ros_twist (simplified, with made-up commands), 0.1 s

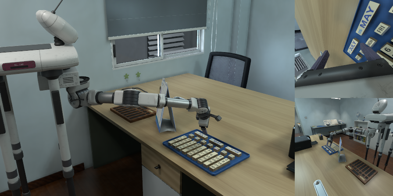R 918 -264 863, 47 45 -76, -50 -57 -65, 99. Base. Camera 89 -1506 1558, 33 88 -34, 93 -36 -3

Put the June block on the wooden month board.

twist: {linear: {x: 0.055, y: -0.044, z: -0.046}, angular: {x: -1.23, y: -0.47, z: 1.10}}
gripper: {position: 0.099}
cmd_vel: {linear: {x: 0.000, y: 0.000}, angular: {z: 0.00}}
